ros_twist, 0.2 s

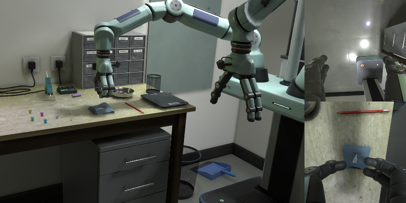R 746 -413 72, 1 0 -100, 7 100 0, 43, tips 0 -34 160, 15 32 161, -15 32 160. L 581 235 199, 0 0 -100, 0 -100 0, 152, tips 0 92 177, 15 -91 178, -15 -91 178. Camera 1405 999 532, -53 -80 -29, -84 54 6

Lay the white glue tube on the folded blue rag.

right_twist: {linear: {x: -0.108, y: -0.006, z: 0.171}, angular: {x: 0.00, y: 0.00, z: 0.00}}
right_gripper: {position: 0.055}
right_thumb: {thumb_x: 0.000, thumb_y: -0.006, thumb_z: 0.009}
right_index: {index_x: 0.000, index_y: 0.009, index_z: 0.012}
right_middle: {middle_x: 0.000, middle_y: 0.008, middle_z: 0.013}
left_twist: {linear: {x: 0.000, y: 0.000, z: 0.000}, angular: {x: 0.00, y: 0.00, z: 0.00}}
left_gripper: {position: 0.152}
left_thumb: {thumb_x: 0.000, thumb_y: 0.000, thumb_z: 0.000}
left_index: {index_x: 0.000, index_y: 0.000, index_z: 0.000}
left_middle: {middle_x: 0.000, middle_y: 0.000, middle_z: 0.000}
